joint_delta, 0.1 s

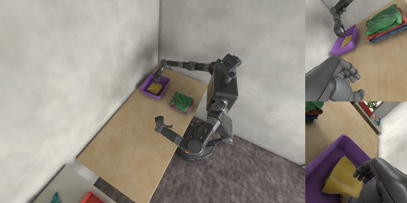R joints 50 35 -37 52 92 -74 -86, 571 -284 83, 15 10 -98, 20 97 13, 44, tips 15 17 124, 21 76 125, 4 76 125, -13 77 122, -28 79 109. L joints 55 66 -70 96 118 -52 -68, 420 251 122, 4 -17 -99, -21 96 -17, 24, tips 15 -27 125, 21 -66 125, 4 -67 125, -13 -67 121, -27 -69 109. Torso joints 347. Base. Camera 325 950 1383, 14 -58 -80, -97 -24 0

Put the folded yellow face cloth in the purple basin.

R500499500498501499499499t500502500i500499500m500499500r500498500l501499500 L500500500500500500500501t500501500i500500500m500500500l500500500 B500500500
